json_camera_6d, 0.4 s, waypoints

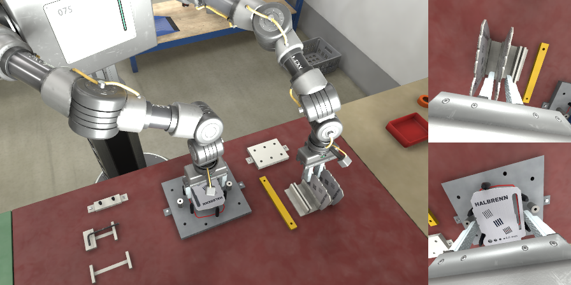R -26 138 956, -2 61 79, -92 29 -25, 99. L 303 102 975, 5 73 68, -92 30 -25, 24. Camera 911, 2 -61 -79
{"right": {"position": [-0.026, 0.138, 0.956], "rotation": [0.383, 0.737, -0.556, -0.923, 0.290, -0.252], "gripper": 0.099}, "left": {"position": [0.303, 0.102, 0.975], "rotation": [0.383, 0.617, -0.687, -0.922, 0.295, -0.249], "gripper": 0.024}}

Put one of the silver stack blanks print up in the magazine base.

{"right": {"position": [-0.027, 0.144, 0.964], "rotation": [0.383, 0.737, -0.557, -0.924, 0.290, -0.251], "gripper": 0.086}, "left": {"position": [0.303, 0.101, 0.975], "rotation": [0.383, 0.617, -0.688, -0.922, 0.295, -0.249], "gripper": 0.024}}
